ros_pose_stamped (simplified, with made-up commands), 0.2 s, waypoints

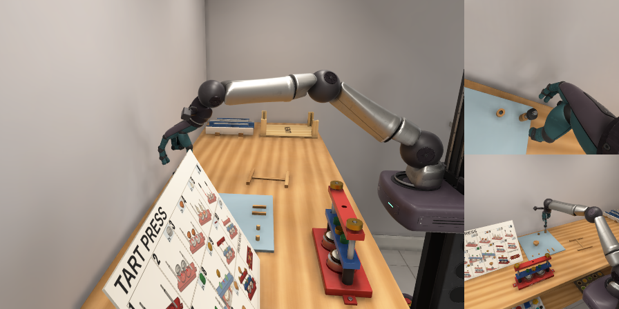R 795 75 126, -1 0 -100, 96 -28 -1, 65, tips 15 7 124, 24 87 125, 6 87 125, -10 40 66, -21 39 59. Base. Camera 540 1052 488, 8 -94 -32, -100 -9 0
pose: {position: {x: 0.7946, y: 0.0754, z: 0.1257}, orientation: {x: -0.799, y: -0.601, z: 0.002, w: 0.003}}
gripper: {position: 0.0651}
thumb: {thumb_x: 0.0145, thumb_y: 0.0066, thumb_z: 0.1241}
index: {index_x: 0.0239, index_y: 0.0869, index_z: 0.1250}
middle: {middle_x: 0.0059, middle_y: 0.0866, middle_z: 0.1252}
ring: {ring_x: -0.0101, ring_y: 0.0400, ring_z: 0.0657}
little: {little_x: -0.0214, little_y: 0.0385, little_z: 0.0593}
base: {forward: 0.0000, left: 0.0000, turn_left: 0.000}

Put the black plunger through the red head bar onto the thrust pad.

pose: {position: {x: 0.7981, y: 0.0736, z: 0.1183}, orientation: {x: -0.797, y: -0.604, z: 0.002, w: 0.004}}
gripper: {position: 0.0657}
thumb: {thumb_x: 0.0146, thumb_y: 0.0067, thumb_z: 0.1241}
index: {index_x: 0.0239, index_y: 0.0870, index_z: 0.1250}
middle: {middle_x: 0.0059, middle_y: 0.0868, middle_z: 0.1252}
ring: {ring_x: -0.0101, ring_y: 0.0401, ring_z: 0.0655}
little: {little_x: -0.0212, little_y: 0.0385, little_z: 0.0593}
base: {forward: -0.0001, left: -0.0001, turn_left: 0.000}
